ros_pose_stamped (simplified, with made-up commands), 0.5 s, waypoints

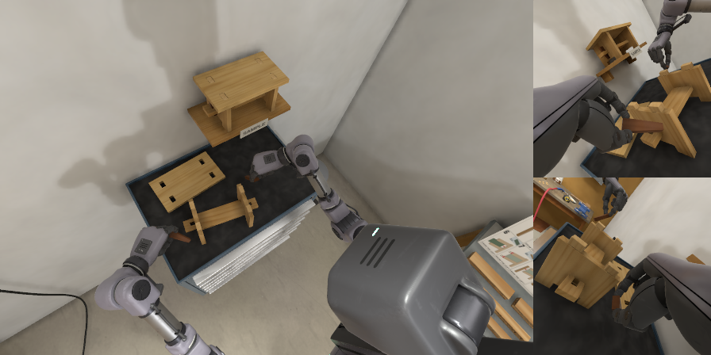R 571 -227 135, 21 20 -96, 45 85 27, 7, tips 12 31 124, 22 60 125, 5 45 63, -12 43 56, -28 40 51. L 592 126 171, 17 -46 -87, -45 75 -49, 6, tips 14 -32 124, 22 -61 125, 5 -45 63, -12 -43 55, -28 -41 51. Base. Camera 298 130 1001, 25 -40 -88, -71 -70 11
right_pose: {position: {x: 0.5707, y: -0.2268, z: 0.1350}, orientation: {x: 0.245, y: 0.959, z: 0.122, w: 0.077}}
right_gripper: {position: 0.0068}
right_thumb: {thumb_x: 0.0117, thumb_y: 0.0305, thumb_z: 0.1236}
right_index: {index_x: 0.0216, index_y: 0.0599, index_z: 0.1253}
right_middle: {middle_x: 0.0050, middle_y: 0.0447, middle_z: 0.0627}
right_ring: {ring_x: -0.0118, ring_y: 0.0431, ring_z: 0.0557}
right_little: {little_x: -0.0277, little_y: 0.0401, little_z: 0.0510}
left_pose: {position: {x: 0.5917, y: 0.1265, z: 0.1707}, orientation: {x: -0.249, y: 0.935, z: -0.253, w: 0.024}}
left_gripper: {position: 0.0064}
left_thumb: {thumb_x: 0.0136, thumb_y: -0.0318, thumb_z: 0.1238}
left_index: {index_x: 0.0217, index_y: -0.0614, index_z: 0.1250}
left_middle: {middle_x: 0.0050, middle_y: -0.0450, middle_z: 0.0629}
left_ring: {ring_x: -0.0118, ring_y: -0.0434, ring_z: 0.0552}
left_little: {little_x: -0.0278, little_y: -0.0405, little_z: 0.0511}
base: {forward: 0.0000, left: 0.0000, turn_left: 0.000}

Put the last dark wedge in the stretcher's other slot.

right_pose: {position: {x: 0.5104, y: -0.1864, z: 0.1688}, orientation: {x: 0.260, y: 0.953, z: 0.145, w: -0.061}}
right_gripper: {position: 0.0000}
right_thumb: {thumb_x: 0.0170, thumb_y: 0.0519, thumb_z: 0.1168}
right_index: {index_x: 0.0196, index_y: 0.0391, index_z: 0.1163}
right_ring: {ring_x: -0.0116, ring_y: 0.0432, ring_z: 0.0557}
right_little: {little_x: -0.0275, little_y: 0.0402, little_z: 0.0509}
left_pose: {position: {x: 0.6308, y: 0.0868, z: 0.1777}, orientation: {x: -0.102, y: 0.960, z: -0.224, w: 0.137}}
left_gripper: {position: 0.0000}
left_thumb: {thumb_x: 0.0187, thumb_y: -0.0466, thumb_z: 0.1190}
left_index: {index_x: 0.0207, index_y: -0.0466, index_z: 0.1191}
left_middle: {middle_x: 0.0050, middle_y: -0.0447, middle_z: 0.0635}
left_ring: {ring_x: -0.0116, ring_y: -0.0435, ring_z: 0.0552}
left_little: {little_x: -0.0278, little_y: -0.0405, little_z: 0.0512}
base: {forward: 0.0000, left: -0.0001, turn_left: 0.000}
